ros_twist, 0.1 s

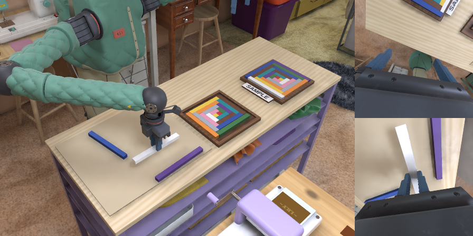R 783 -460 81, 0 0 -100, 98 -18 0, 19. L 629 302 291, 0 0 -100, 0 -100 0, 110. Camera 1384 -1063 983, -47 57 -67, 77 64 0

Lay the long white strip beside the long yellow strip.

right_twist: {linear: {x: -0.055, y: 0.260, z: 0.006}, angular: {x: 0.00, y: 0.00, z: 0.00}}
right_gripper: {position: 0.017}
left_twist: {linear: {x: 0.004, y: 0.002, z: -0.002}, angular: {x: 0.00, y: 0.00, z: 0.00}}
left_gripper: {position: 0.110}
